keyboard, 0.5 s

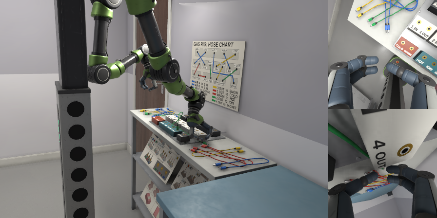R 226 460 1214, 46 78 -43, 86 -28 42, 16, tips 0 -17 129, 12 16 131, -12 16 131. L -92 272 1562, -12 95 28, 77 27 -57, 16, tips 0 17 129, 12 -16 131, -12 -16 131. Base. Camera 1334, 1 24 97, 100 -3 0

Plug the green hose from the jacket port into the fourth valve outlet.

R> d1 f14 s1
